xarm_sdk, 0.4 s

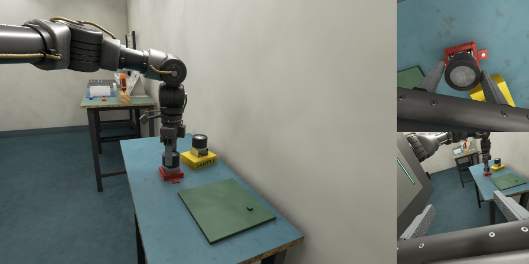R 331 -68 306, -15 96 -22, 99 15 -2, 110. L 445 663 69, 0 -1 -100, 29 96 -1, 67. Camera 385 27 391, 22 92 -34, 98 -21 5
right.set_servo_cartesian([331.0, -68.4, 306.0, -175.6, -77.2, 94.1])
right.set_gripper_position(850)
left.set_servo_cartesian([445.2, 662.7, 68.5, -179.6, 0.3, 163.3])
left.set_gripper_position(514)

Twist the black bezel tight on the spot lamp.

right.set_servo_cartesian([330.8, -68.7, 306.2, -175.6, -77.2, 94.2])
left.set_servo_cartesian([445.0, 662.8, 68.4, -179.9, 0.0, 213.3])
